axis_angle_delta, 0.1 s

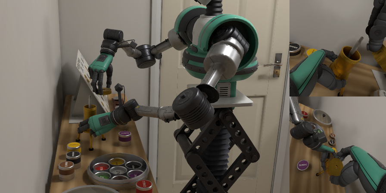R 429 -17 217, 0 -1 -100, 55 83 -1, 51, tips 15 13 124, 24 79 126, 6 79 125, -10 42 56, -22 42 51. L 479 13 74, 28 -76 -58, -92 -38 5, 60, tips 15 -12 125, 24 -85 126, 6 -90 126, -10 -43 56, -22 -41 51. Base. Camera 461 1424 633, -13 -95 -30, -99 13 2

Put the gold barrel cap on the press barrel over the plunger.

right position: 3.2 1.8 2.2; rotation: 0.06 -0.01 1.00 9.0; gripper: 3.6; thumb: 0.1 2.4 -0.4; index: -0.1 -1.2 -0.1; middle: 0.0 -1.2 -0.3; ring: 0.0 -0.1 0.1; little: 0.1 -0.1 0.1
left position: 0.0 0.0 0.0; rotation: -0.16 -0.80 -0.58 0.1; gripper: 4.5; thumb: 0.0 -1.0 -0.1; index: -0.1 0.4 0.0; middle: 0.0 0.6 -0.1; ring: 0.0 0.0 0.0; little: 0.1 0.0 0.0
base: 0.0 0.0 0.0
